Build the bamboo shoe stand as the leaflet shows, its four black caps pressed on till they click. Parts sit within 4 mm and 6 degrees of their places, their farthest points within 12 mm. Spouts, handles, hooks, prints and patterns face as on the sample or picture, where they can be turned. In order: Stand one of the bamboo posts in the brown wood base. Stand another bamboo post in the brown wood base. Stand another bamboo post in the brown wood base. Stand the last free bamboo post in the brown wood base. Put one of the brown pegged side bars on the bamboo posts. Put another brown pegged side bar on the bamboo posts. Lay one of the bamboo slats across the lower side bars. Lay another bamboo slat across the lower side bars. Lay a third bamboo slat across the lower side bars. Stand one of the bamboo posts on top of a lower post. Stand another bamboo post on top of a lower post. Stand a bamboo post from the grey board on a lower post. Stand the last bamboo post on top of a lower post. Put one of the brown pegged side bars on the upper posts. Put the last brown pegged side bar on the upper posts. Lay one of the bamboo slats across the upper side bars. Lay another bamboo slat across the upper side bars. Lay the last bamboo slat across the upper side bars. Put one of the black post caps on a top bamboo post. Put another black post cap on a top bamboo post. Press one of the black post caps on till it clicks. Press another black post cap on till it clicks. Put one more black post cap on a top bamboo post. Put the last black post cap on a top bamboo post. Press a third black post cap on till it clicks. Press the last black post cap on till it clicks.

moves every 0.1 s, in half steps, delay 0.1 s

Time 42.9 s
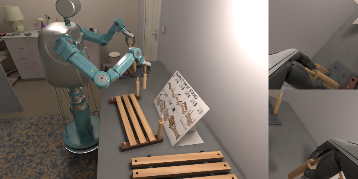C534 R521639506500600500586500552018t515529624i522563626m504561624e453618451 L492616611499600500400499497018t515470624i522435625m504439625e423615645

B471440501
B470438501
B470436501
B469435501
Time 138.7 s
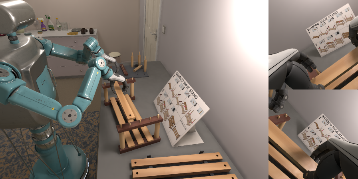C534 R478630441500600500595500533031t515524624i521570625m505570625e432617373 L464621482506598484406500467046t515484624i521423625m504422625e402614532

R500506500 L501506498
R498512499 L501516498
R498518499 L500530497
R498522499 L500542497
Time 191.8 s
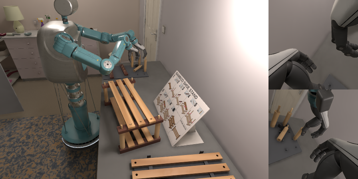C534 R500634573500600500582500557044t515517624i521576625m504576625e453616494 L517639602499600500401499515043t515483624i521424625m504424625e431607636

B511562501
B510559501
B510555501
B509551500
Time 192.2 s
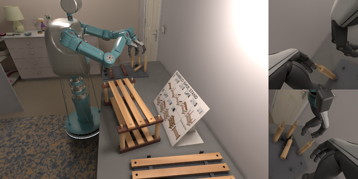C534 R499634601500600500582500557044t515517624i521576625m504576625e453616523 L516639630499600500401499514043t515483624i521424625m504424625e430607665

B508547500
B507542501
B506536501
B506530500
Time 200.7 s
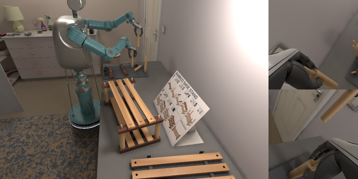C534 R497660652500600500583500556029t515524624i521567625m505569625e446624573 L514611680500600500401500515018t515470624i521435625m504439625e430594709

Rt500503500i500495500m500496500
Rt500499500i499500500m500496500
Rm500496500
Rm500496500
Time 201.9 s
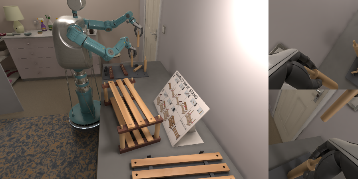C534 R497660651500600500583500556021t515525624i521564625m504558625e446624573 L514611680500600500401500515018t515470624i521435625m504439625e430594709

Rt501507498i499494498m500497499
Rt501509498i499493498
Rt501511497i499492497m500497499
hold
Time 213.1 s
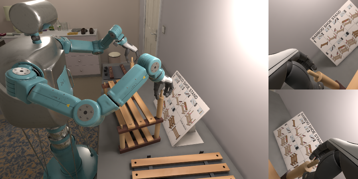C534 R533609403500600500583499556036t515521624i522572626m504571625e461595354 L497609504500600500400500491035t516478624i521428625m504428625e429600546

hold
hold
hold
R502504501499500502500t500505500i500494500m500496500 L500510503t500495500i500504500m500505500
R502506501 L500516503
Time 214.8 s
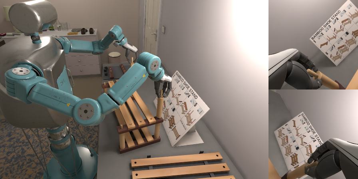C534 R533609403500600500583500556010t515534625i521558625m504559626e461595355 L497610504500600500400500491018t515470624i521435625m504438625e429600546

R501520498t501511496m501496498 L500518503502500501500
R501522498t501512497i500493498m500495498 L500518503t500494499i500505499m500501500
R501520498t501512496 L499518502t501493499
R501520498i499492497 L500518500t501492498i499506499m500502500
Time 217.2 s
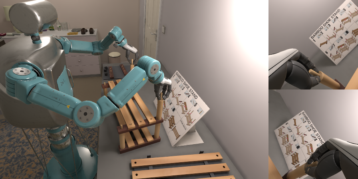C534 R533612403500600500583500556008t515535624i521556626m504559626e460597354 L497612504500600500400500491003t515461623i521442624m504446623e429601546

R504510501t501516495i499489496 L497510508t502487495i500511496
Rt502518494i499487495m501493497 L499510504t502486495i499512496m500502499
Rt502520492i499486494m501492496 Lt503486495i499513495m500502499
Rt502521492i499485494 Lt503485494i499514495m500502499
Lt504485494
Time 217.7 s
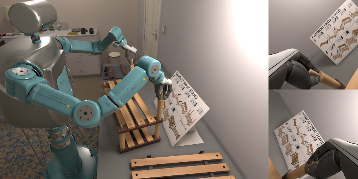C534 R534612403500600500583500556008t516535624i521557626m504559626e460597355 L497612505501600500400501491000t514460622i521442624m505449622e428602547

Lt503488496i499511496
R500506500t501512495i499493496m500498497 L502508501t501496499i499503499
R500500500t500496499i500507499m500508499 L500500500t500501500i499499500m500499500
R500480500t499484501i500517500m500515500 L500480500t500501500i500498500m500498500
R502454501t499481501i500518500m500516500 L500452500t500502500i500498500m500497501
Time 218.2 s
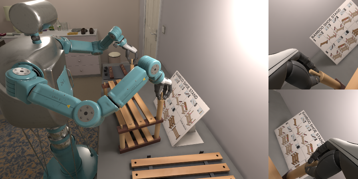C534 R534612403500600500583501556011t516535623i521560625m504562625e460597355 L497612505500600500400500491001t514461623i521441625m505449622e428602547

R499430502 L498422496t500502500i500498500m500496501e520442500
R497422508t500494500i500505500m500504500 L491410491497502500500t501507500i500494500m500491501e513420509
R488440533 L480430480492512501500t501513501i500488500m500484501e501434516
R479468564 L468464469484522505500t501517502i500486501m500482502e492474514
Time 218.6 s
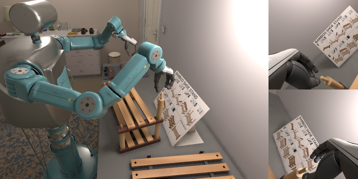C534 R533597404500600500583500556043t515518624i521576625m504576625e463589357 L496595504500600499400500492011t514466623i521437625m505443623e431591547

R473498584500498500500 L458498459478528506500i500490501m500486502
R473516589 L454520452476530505500m499492501
R470528589500498500500 L455548453478528506500
R470526589500496500500 L459568458478528506500t500502500
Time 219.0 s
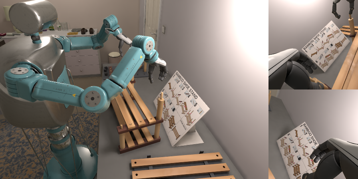C534 R527598421500600500583500556042t515518624i521576625m504575625e465588365 L486596494495599484401497513040t515480625i521425626m504426625e429591550

R470526589 L459582458479528505500
R470526589500498500500 L459586458479526505500
R471526588e503508547 L458588455478526506500
R471526588500498500500e502504548 L459588458478526506500
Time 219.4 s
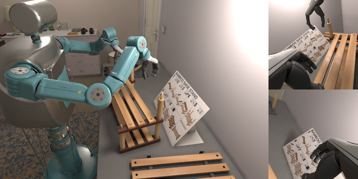C534 R521603441500600499581500558042t515518624i521576625m504575625e466592375 L477613484486595472406496533041t514482625i521425626m504425625e421604552

R473524584 L461586459479526505500
R475520578501498498500 L462580460482524504500
R480518562 L469564468485520504500
R486514544 L480546476489514502500
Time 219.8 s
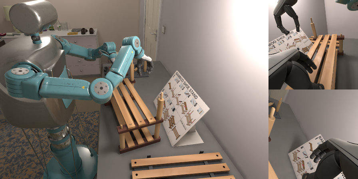C534 R515608458500600499581500559042t515518624i521576625m504575625e466593386 L468631475477589462414499551041t514482625i521425626m504425625e412617552

R492508521 L489524487
R498502506500498500500 L496508495499502502500
hold
hold
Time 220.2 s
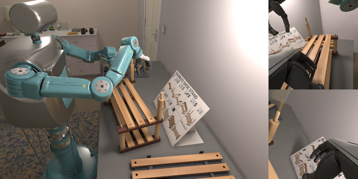C534 R514609462500600499580500560042t515518624i521576625m504575625e465593390 L466635473474588460416500555041t514482625i521425626m504425625e409621551

hold
B501504500
B502510500
B504516500
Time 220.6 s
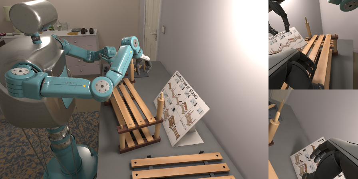C534 R514609464500600500580500560042t515518624i521576625m504575625e465593392 L466635474474588460416500555041t514482625i521425626m504425625e410621553

B506522500
B508529500
B509535500
B510540500
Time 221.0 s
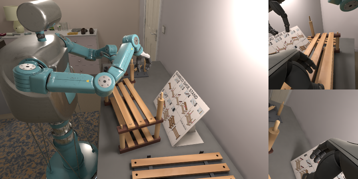C534 R515609474500600500580500560042t515518624i521576625m504575625e466593400 L468635485474588460416500554041t514482625i521425626m504425625e411621562

B511545500
B513550500
B514555500
B515558501
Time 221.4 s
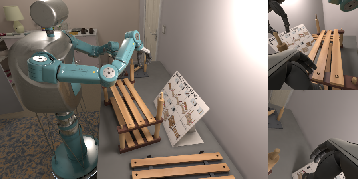C534 R517609496500600500580500560042t515518624i521576625m504575625e468593420 L470635506474588460416500554041t514482625i521425626m504425625e413621582

B516561501
B516564500
B517566500
B517567500
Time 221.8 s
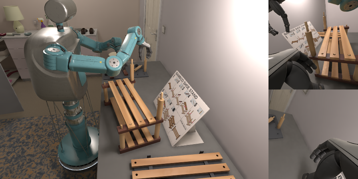C534 R520609525500600500580500560042t515518624i521576625m504575625e471593449 L473635535474588460416500554041t514482625i521425626m504425625e416621610

B517568500
B517569500
B518568501
B517567501
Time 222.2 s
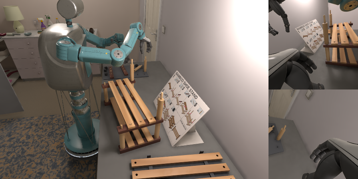C534 R523609556500600499580500560042t515518624i521576625m504575625e475593480 L476635567474588460416500554041t514482625i521425626m504425625e419621641

B517565500
B516563500
B515560500
B514556500
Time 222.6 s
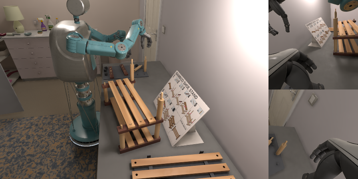C534 R527609586500600499580500560042t515518624i521576625m504575625e478593510 L479635597474588460416500554041t514482625i521425626m504425625e422621671

B513552500
B512548500
B511543500
B510537500
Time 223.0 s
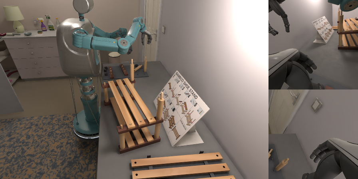C534 R529609610500600499580500560042t515518624i521576625m504575625e480593534 L481635620474588460416500554041t514482625i521425626m504425625e424621696

B508531500
B507525500
B505519500
B503513500
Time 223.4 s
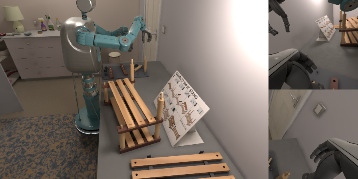C534 R530609623500600499580500560042t515518624i521576625m504575625e482593549 L483635633474588460416500554041t514482625i521425626m504425625e426621711

B501507500
hold
hold
hold
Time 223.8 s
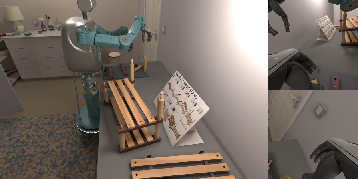C534 R530609626500600499580500560042t515518624i521576625m504575625e482593553 L483635636474588460416500554041t514482625i521425626m504425625e426621714

hold
R500502500t500501500m500499500 L502502501t501499500i500501500
R500512500i500499500 L516516502
R501526498 L535534503
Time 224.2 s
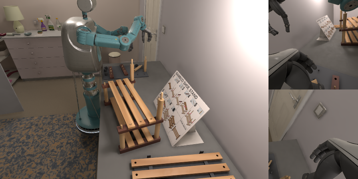C534 R531609626500600499580500560042t515518624i521576625m504575625e482593553 L484636636474588460416500554041t515481625i521425626m504425625e426621714

R501542498 L553554506
R501554498 L566566508
R501564498 L571572507
R502568497 L573574508
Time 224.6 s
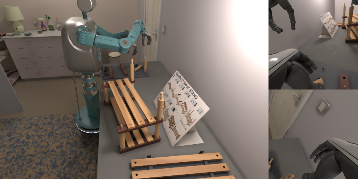C534 R531619625500600499580500560041t515519624i521575625m504574625e481598552 L495648637473587460416500554040t515481625i521426626m504425625e429624710

R502570497 L573576508
R502568497 L569580508
R501562498502500501500 L553584506
R501552498 L536586504
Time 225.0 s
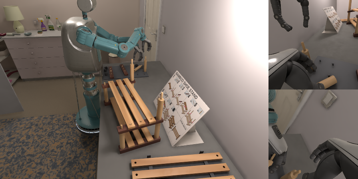C534 R531634625500600499580500560041t515519624i521575625m504574625e479607550 L510664639473587459416500555040t515481625i521426626m504425625e436626700

R501540498 L519574504
R501528498 L506554502
R501516498 L502528501
hold
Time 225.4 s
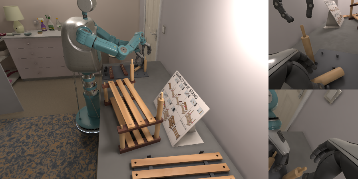C534 R531642625500600500580500560041t515519624i521575625m504574625e477611549 L514678639474588459416500554040t515481625i521426626m504425625e439629692

L500500500
hold
hold
L500504500
L500510500
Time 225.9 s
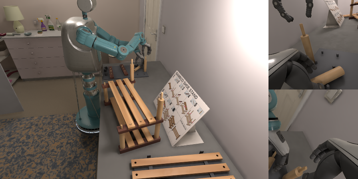C534 R532642624500600500580500560041t515519624i521575625m504574625e477611549 L514679639474588460416500554040t515481625i521426626m504425625e439629692

L501512498
L501512498
L500510500
L500510500
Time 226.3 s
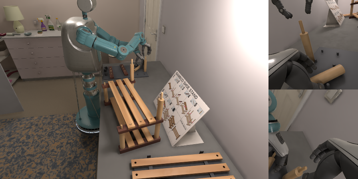C534 R532642624500600500580500560041t515519624i521575625m504574625e477611549 L514681639474588460416500554040t515481625i521426626m504425625e439630691

L500512500
L500512500
L500512500
L500510500
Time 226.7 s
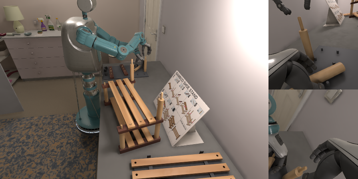C534 R532642624500600500580500560041t515519624i521575625m504574625e477611549 L514684639474588460416500554040t515481625i521426626m504425625e439630690

L500512500
L500512500
hold
L499506502
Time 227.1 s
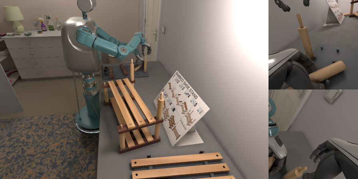C534 R531642624500600500580500560041t515519624i521575625m504574625e477611549 L514685639474588459416501554040t515481625i521426626m504426624e439631689

Lm500499501
hold
Lt500497500i500503500m500500502
L499508502t500494500i500506500m500503501
L499510502i500506500m500504501
Lt500495500i500506500m499504501
Lt500495500i500506500m499504501
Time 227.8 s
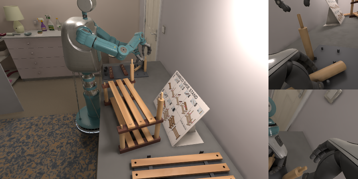C534 R531642624500600500580500560041t515519624i521575625m504574625e477611549 L515685639475588459416501554032t515476625i521430626m505428625e439631688

Lt500495500i500506500m499505500
Lt500495500i500506500m500505500
Lt500500499i500501500m500506500
hold
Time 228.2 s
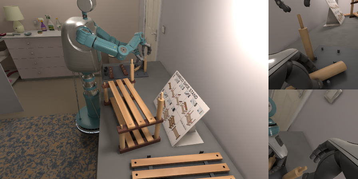C534 R531642624500600500580500560041t515519624i521575625m504574625e477611549 L515685639475588459416502554024t515473625i522435626m504431625e439631688

Lm499505500
Lm499505500
Lt500501500
Lt500497500i499505499m499500500
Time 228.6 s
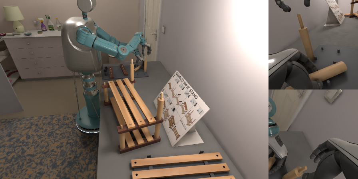C534 R531642624500600500580500560041t515519624i521575625m504574625e477611549 L515685639475588459416501554024t515474624i521435626m504435625e439631688

Lt500490498i499509497m500501499
L493508503t501484496i499511496m500502499
L496490502t501484496i500511497m500504499
L496468502
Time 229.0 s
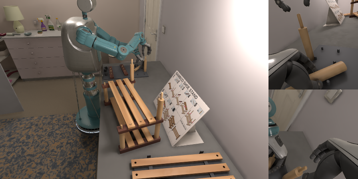C534 R531642624500600500580500560041t515519624i521575625m504574625e477611549 L514686639475588459416501554022t515473624i521438625m504436624e439631689

L500452500t502487497i500509497m500503499
L500452500t502490498i499508498
L500470500t502488497i499509497
L500488500t502486496
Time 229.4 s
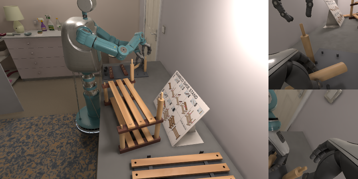C534 R531642624500600500580500560041t515519624i521575625m504574625e477611549 L514678639474588460416500554021t515473624i521438626m504436625e439629692

L500498500500500500500t502484496i499511496m500504499
hold
Lt502485496
L496496499506500495500t502486496i500510497m500503499
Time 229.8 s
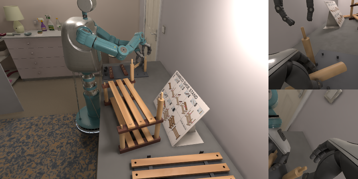C534 R532642624500600500580500560041t515519624i521575625m504574625e477611549 L514676639474588460416500554021t515473624i521438626m504436625e439629693

L491490499513502489500
L487486498519502484500
L484484498525502479500t501487497
L482480497528504476500e482492531
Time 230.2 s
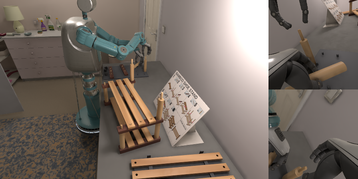C534 R532642624500600500580500560041t515519624i521575625m504574625e477611549 L513674640480593468416501555021t515473624i521437626m504436625e436629696

L481480496529504477500
L481480496528502478500i499509497
L480484498528502478500
L481484499528504476500
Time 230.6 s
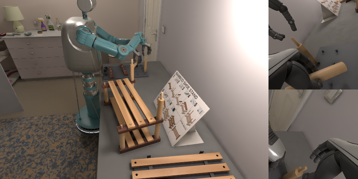C534 R532642624500600500580500560041t515519624i521575625m504574625e477611549 L509671640497599489418504557021t515473624i521438626m504436625e433628701

L481488499529504477500
L481490496529504477500
L481492496529504477500
L481494499529502477500
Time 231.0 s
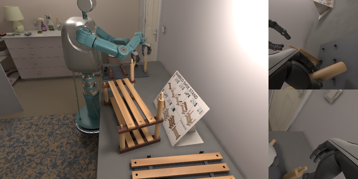C534 R532642624500600500580500560041t515519624i521575625m504574625e477611549 L506668640515598510420506560021t515473624i521437626m504436625e430629702

L481494499529502477500
L481496499529504477500
L482498497529504477500
L481500496529502477500
